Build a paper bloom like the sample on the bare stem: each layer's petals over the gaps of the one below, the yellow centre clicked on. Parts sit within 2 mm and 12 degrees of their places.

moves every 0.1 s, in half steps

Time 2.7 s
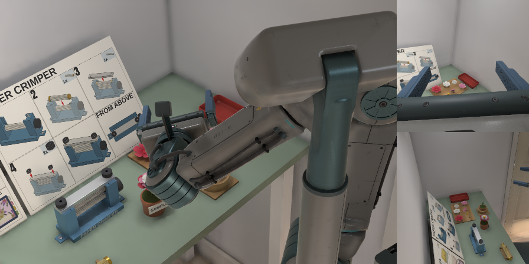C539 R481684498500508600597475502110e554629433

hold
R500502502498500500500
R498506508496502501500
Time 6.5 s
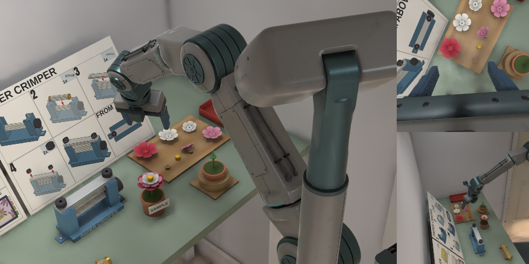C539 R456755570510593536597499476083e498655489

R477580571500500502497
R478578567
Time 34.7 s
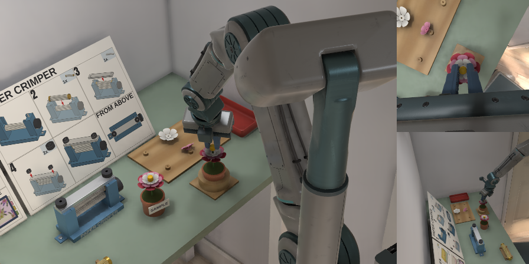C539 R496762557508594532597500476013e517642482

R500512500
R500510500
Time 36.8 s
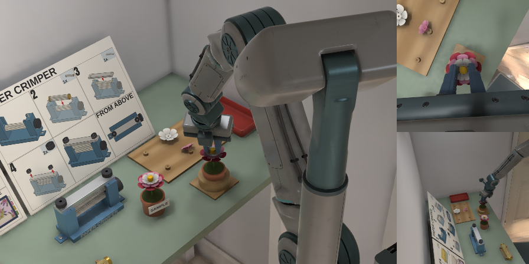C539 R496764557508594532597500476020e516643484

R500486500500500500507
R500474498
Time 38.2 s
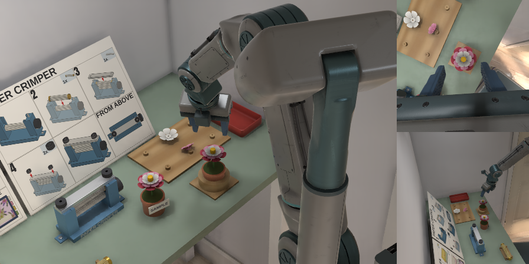C539 R495747553508594532597500476060e523636473

hold
hold
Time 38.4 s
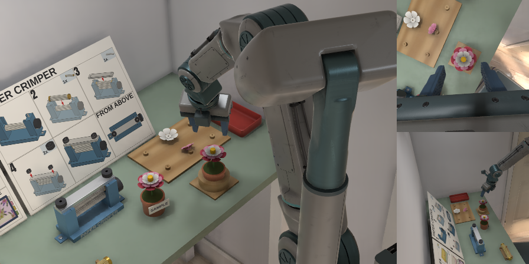C539 R495747553508594532597500476060e523636473

hold
hold
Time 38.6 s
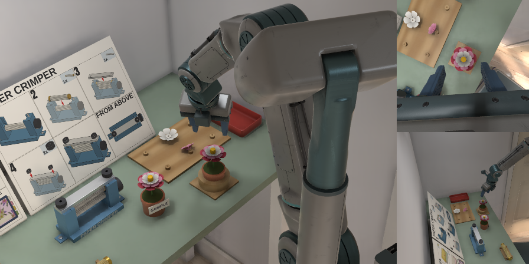C539 R495747553508594532597500476060e523636473

hold
hold
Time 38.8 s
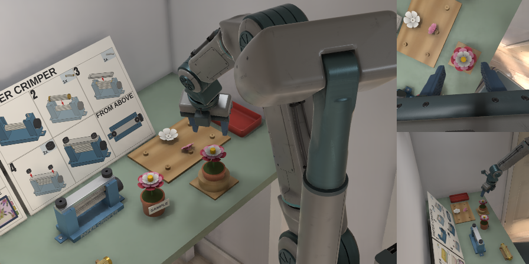C539 R495747553508594532597500476060e523636473

done
